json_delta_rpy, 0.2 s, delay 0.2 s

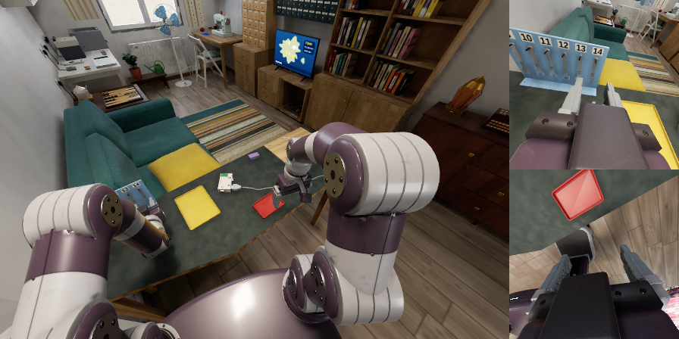R 316 -267 183, 0 0 -100, 0 -100 0, 94. L 507 229 131, 91 27 -31, 29 -96 0, 42. Base. Camera 16 -28 718, 65 -24 -73, -34 -94 0

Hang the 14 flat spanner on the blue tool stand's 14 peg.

{"left": {"position": {"x": -4.8, "y": -1.5, "z": 4.4}}}
